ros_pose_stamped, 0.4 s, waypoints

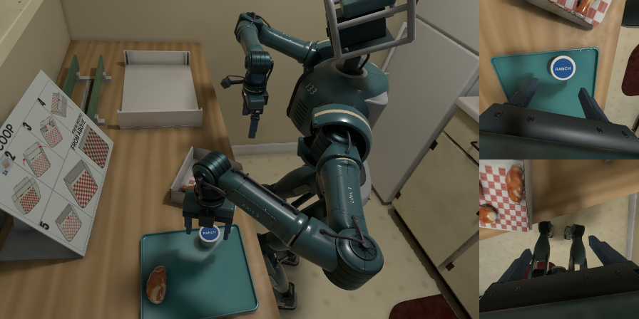R 278 39 131, -1 -1 -100, 33 -94 1, 110. L 306 438 84, -1 1 -100, -100 -8 1, 79. Base. Camera 225 865 737, 6 -73 -68, -98 -18 12
right_pose: {position: {x: 0.2784, y: 0.0388, z: 0.1313}, orientation: {x: 0.986, y: 0.169, z: -0.005, w: 0.004}}
right_gripper: {position: 0.1100}
left_pose: {position: {x: 0.3062, y: 0.4379, z: 0.0839}, orientation: {x: -0.736, y: 0.677, z: 0.007, w: 0.001}}
left_gripper: {position: 0.0790}
base: {forward: 0.0000, left: 0.0000, turn_left: 0.000}

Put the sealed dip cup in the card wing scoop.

right_pose: {position: {x: 0.2781, y: 0.0386, z: 0.1311}, orientation: {x: 0.986, y: 0.169, z: -0.005, w: 0.004}}
left_pose: {position: {x: 0.3072, y: 0.4101, z: 0.0494}, orientation: {x: -0.736, y: 0.677, z: 0.003, w: 0.001}}
base: {forward: -0.0002, left: 0.0000, turn_left: 0.000}
